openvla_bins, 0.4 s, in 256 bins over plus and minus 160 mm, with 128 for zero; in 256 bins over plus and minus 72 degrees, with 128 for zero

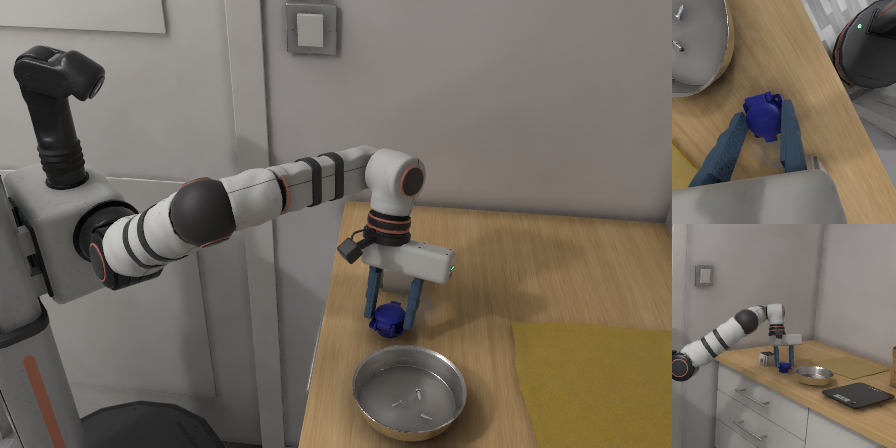R 57 129 994, -14 95 28, -92 -23 32, 50. Camera 1608, 1 -82 -57

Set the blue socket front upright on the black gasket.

131 115 124 132 125 123 106
